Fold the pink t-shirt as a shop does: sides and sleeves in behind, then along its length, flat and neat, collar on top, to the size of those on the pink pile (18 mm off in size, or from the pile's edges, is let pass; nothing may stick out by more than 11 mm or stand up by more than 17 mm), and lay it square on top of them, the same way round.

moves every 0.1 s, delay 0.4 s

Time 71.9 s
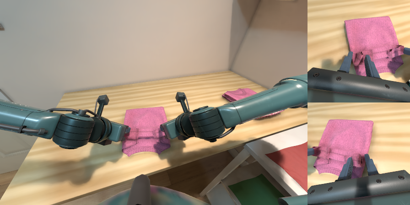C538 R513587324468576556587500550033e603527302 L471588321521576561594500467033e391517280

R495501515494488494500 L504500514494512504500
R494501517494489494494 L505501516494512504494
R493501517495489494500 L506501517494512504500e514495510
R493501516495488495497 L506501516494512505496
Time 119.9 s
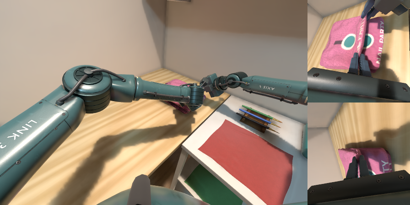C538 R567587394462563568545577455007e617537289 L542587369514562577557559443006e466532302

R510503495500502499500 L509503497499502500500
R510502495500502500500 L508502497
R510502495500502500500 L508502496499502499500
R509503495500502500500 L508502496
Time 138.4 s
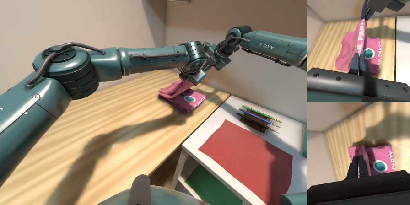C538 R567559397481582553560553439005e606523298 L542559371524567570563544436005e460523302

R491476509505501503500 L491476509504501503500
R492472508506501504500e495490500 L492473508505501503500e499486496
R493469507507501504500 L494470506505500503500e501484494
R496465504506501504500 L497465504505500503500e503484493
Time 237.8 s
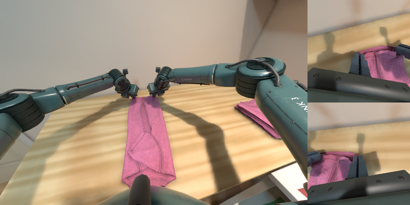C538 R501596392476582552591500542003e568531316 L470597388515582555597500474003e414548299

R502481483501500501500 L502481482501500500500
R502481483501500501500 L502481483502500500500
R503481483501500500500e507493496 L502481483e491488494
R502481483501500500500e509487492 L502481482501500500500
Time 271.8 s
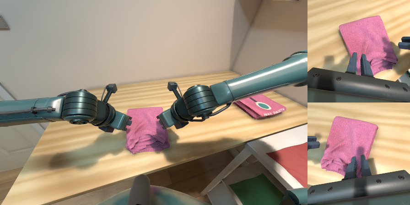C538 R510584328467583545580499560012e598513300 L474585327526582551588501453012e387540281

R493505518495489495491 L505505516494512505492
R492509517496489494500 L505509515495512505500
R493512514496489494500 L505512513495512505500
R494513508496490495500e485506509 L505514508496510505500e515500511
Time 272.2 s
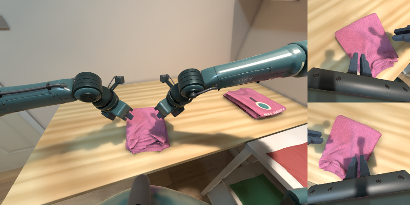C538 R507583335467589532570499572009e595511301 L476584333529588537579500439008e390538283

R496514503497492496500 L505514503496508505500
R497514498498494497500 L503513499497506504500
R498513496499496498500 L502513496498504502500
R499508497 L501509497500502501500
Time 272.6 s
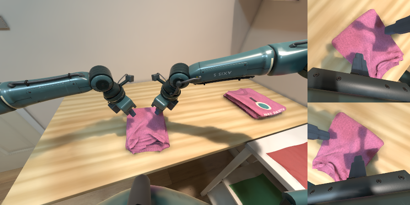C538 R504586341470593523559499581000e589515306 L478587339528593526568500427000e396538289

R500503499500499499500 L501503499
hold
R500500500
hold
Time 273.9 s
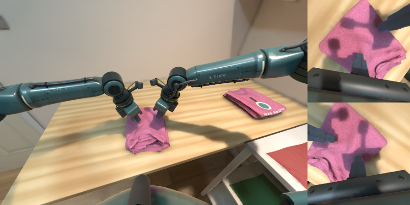C538 R506592341473595516550499587000e587517307 L483594336525595519561500420000e402539293

R518497496 L512506488
R515498494 L508504487
R510499492 L506502485
R506500492e505496495 L504501484
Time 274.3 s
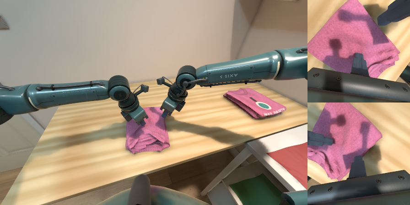C538 R513590340473595516550500587000e594517304 L489596332525595519560500420000e405540295

R504500492 L503501483
R502500492 L501500482e499496499
R501500491 L501501482
R501500492 L501501483499500501500
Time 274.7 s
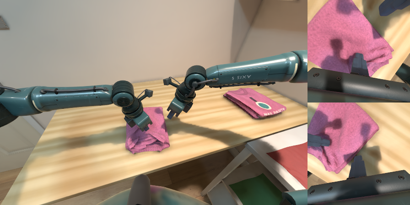C538 R519589337473595516550500587000e600517301 L493597326525595518560500420000e407541296

R501500492 L501502482498500502500
R501500493 L502502482498500502500
R500500493 L502502483499500502500
R499500494 L501502483499500502500
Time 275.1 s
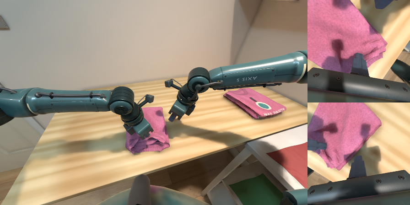C538 R519589333473595516550500587000e601516299 L493598319525595518560500420000e406540296

R499500495 L501503483
R498500496 L500503485499500501500
R498500496 L500502487498500501500
R498500497 L500502490
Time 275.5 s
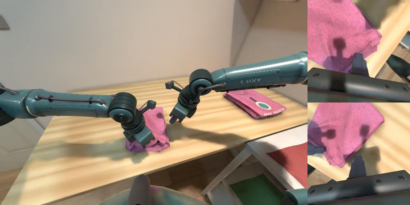C538 R520590331473595516550500587000e603516298 L494598312522596517560500420000e408540297

R498500498 L500502492499500501500
L500501495
hold
hold
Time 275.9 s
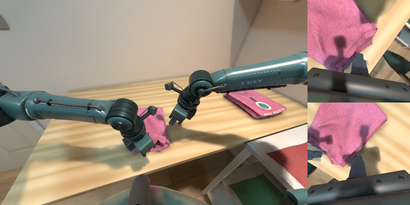C538 R519590329473595516550500587000e603516298 L494599305520597515560500420000e408540297

hold
R498498501499501500500 L497493500
R495497502499502500500 L495486500501500499500
R491496502500503499500 L492481500e489486494
R489496502500503499500 L490480501501500499500
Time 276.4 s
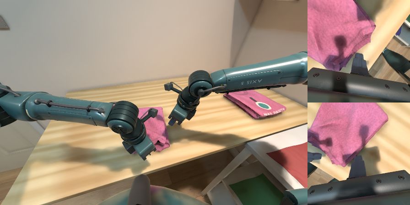C538 R519590328473595516550500587000e602516298 L494600303520597514560500420000e409540297

R487497503500503500500 L487483507501500499500
R486498503500503500500 L485487514502500498500
R486499502500503500500 L485490523502500497500
R486499501500503500500e485494506 L486493527502500498500
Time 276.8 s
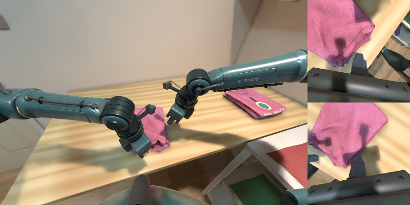C538 R517588329474595516552500585000e600515299 L492595303520597515560500420000e406537296

R486501501 L489496528501500499500
R487501500500502500500 L493499527501500499500
R488503499500502500500 L495503527
R488505499501502500500 L495506525
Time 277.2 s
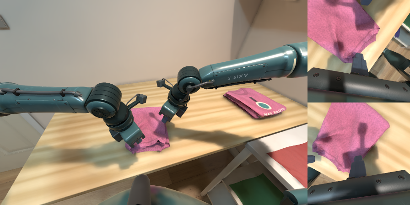C538 R511587330475595517556500583000e594513302 L487588309523596517560500420000e399535291

R490505499501502501500 L496507521
R493504500 L498506516
R497503500500501500500 L500504509
hold
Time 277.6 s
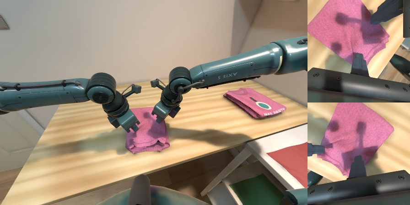C538 R505588330475595517559500581000e588512305 L483588321525595518560500420000e397536290

L500500500
hold
hold
hold
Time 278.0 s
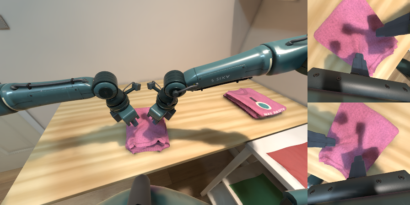C538 R502590329475595519560500580000e585512306 L481590327524595518560500420000e398538290

R500501498 L500502498
R499502497 L501504495
R499504495 L501506493
R499505493 L501507492500500499500e497501498
R499505492499499500500 L501508491e497501498
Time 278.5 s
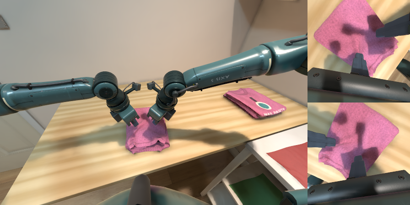C538 R502590329475595519561500580000e585512307 L481590327524595519560500420000e398538290

R498505491 L501508489
R498507489 L501508487
R498507488 L500508485
R498507487 L499507484
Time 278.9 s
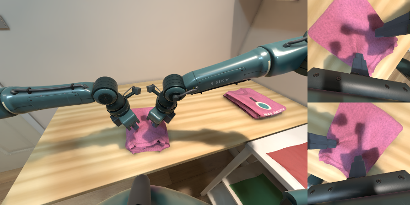C538 R502592327475595518560500580000e584513307 L482593324525595519560500420000e397539290

R499507486 L498507484
R503505486 L496505485
R506504486500500499500 L495504486499500501500
R510503487 L493503487
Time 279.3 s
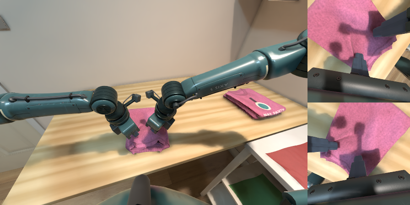C538 R501595322475595518560501580000e583513308 L482597319525595519560500420000e396541289

R513503488499500499500e509497494 L491502487499500501500
R515502488e511497493 L490502487499500501500e492497493
R515502488499500499500 L490501488
R516501490 L490501489500500501500
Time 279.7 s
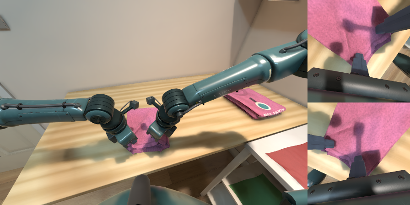C538 R502598316476595518560500580000e583513308 L481599312525595518560500420000e394542287

R516501491499500499500 L490501489499500501500
R515501493 L490500491
R514500494499501499500 L490499493
R513494497500503499500 L489494495500502500500
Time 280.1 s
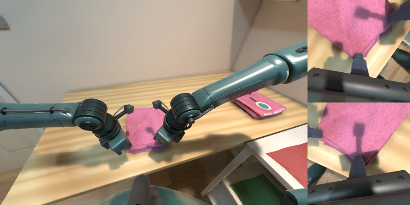C538 R509598311477596517560500580000e588512305 L476599307524596518560500420000e390541284

R511488499500505500500 L489488497501503500500
R510485500500506500500 L490485498501503499500
R509486501500507500500 L492486499501503498500
R508487504500509500500 L492487502501503498500
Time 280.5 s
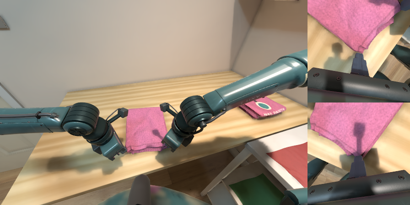C538 R515598309478596516561500579000e594512302 L472599303523596517560499420000e387541280

R508488506500510500500 L492488505501503498500
R508489509500510500500e504493492 L493488508502503498500
R507490511500510500500 L494488511502503498500
R505491512500510499500 L494490512501503498500
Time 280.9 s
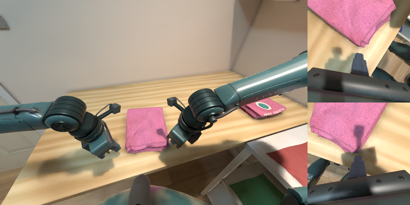C538 R519593309480596518567500574000e599510298 L468594303525595517557500418000e382539274

R504492512500509499500 L495491513501503498500
R504493512500507500500 L496493512501502498500
R504494512500506500500 L497494511501502498500
R502496510500506500500 L498495510
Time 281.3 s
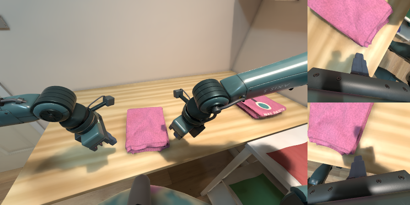C538 R522588312482596521577500563000e602507295 L465589305529594518553500415000e379537270

R501497508500505500500 L498496509501501499500
R501498505 L499498505
hold
hold
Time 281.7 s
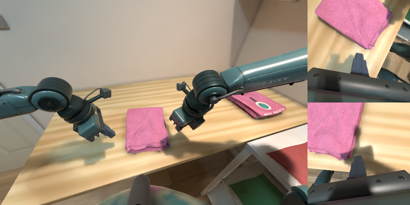C538 R524584318485596523585500553000e602507294 L463585311533593518549499413000e378537268

hold
R499499501500503500500 L500499502500501500500
R498499503500506500510 L501498504500501499510
R497498505500507500506 L502497506501502498506
R496498505499508500507 L503497507501502498507
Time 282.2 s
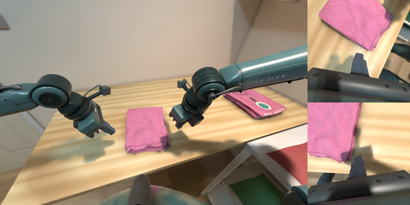C538 R524583320486596523586500550000e602506294 L463584313533592518549500413000e378537268

R496497506499510500500 L503496508501502498500
R496497507499512499504e487492504 L503495509501503497505
R496497508499513499500e486491504 L503495510502504497500e501497502
R495497509499514500504 L503495511502503497504
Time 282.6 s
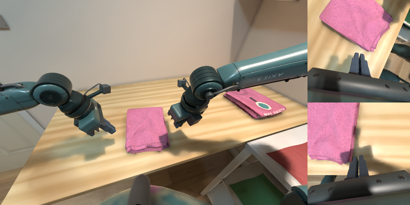C538 R524583320487596524589500545005e600506295 L463584314534592518548500412003e378537269

R495497509499515500500 L504495512502503497500
R495497509499516499500 L504496512501504496503
R494497510499516499500 L504496512501504496500
R494497511499516500505 L504496512502504496500
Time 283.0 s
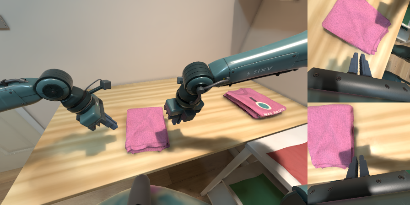C538 R522582324492597524596500528007e595503296 L464582318539590518543499410006e379537270

R495498511499516500500 L504497512502504497500
R495499510498517500503 L504499512502504497505
R495500510498517500500e484497505 L504500512501504496500
R495500510498516500500e485497504 L503500512500503496500
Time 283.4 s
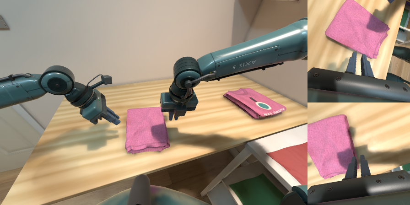C538 R520580328499597523600500505011e589501299 L466580323545588518538499408013e380538271

R495500511498516500500 L503499511500503497500
R496500511498516501504 L503500511500503498504
R496500510498516501500 L503500511499502497500
R496500510498516500500 L504500511499502497500
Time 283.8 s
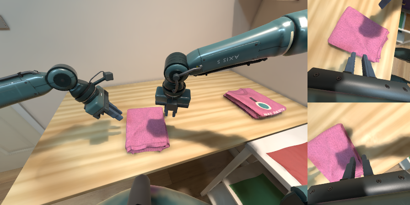C538 R517580332504598520598500480019e583500301 L468579328550585516532499405018e381539273

R496501510498516500500 L503500511499503497500
R496501510498516501504 L503501511500503497505
R496500511498516501500 L503501511500503497500
R496500511498516501503 L503501511500503498500
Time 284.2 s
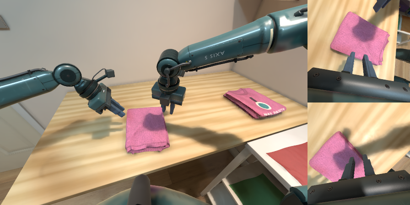C538 R515580336507599515591500458023e577501303 L469579333554583514528497404022e383541276

R496501510498516500500e488502503 L503501511499503498500
R496501510498516500500e487502503 L503501511499502497504
R496501511498516501500e489503504 L503501511499502497500
R496501511498516501504 L503501511500503497500
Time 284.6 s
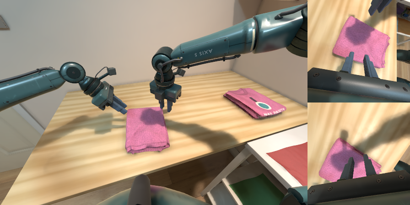C538 R513580341510599509578498437027e573502306 L470579338559580510524495403027e386543279

R496502511498516500500 L503501511500503497500
R495502511498516500500 L503502511499503497504
R495502512498516501500 L503502512499502497500
R495502512498516501504 L504502512499502497500e510501509
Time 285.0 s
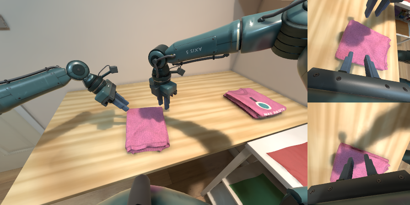C538 R512580345511599504563497422030e568504307 L472579342562578507520493402031e389544282

R494502512498516501500 L503502512500503497500
R494502512498516500500 L503502512500503498504
R494502512498516500500 L504502512499502498500
R493503511498514501500 L504503512499502497500
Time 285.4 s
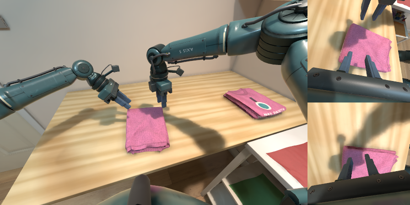C538 R509581350510599497540494408034e563507309 L473580347566575503515491401035e393547286

R493506511498509501500 L503507512499501497500
R492511510498503500503 L503511511498500498500
R492515509498500499500 L503515510498500498500
R492517509498500499500 L503517508498500498500
